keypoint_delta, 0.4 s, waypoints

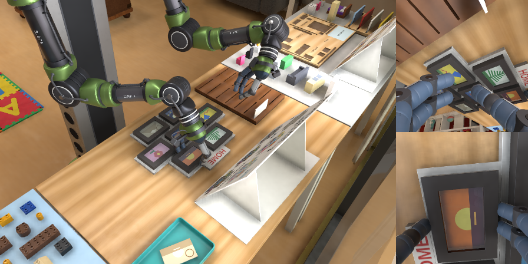R 8 811 702, -1 100 1, -76 -2 64, 73, tips 0 -43 144, 12 47 146, -12 46 147. L 174 708 906, -49 87 -9, 17 0 -99, 19, tips 0 19 145, 12 -17 147, -12 -17 146. Base. Camera 839, 2 71 71, 100 -4 0

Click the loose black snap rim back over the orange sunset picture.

R499495500506500495496500504t500499500i500505499m500506499 L500500500499500504501500495t500500500i500501500m500501500 B500500500
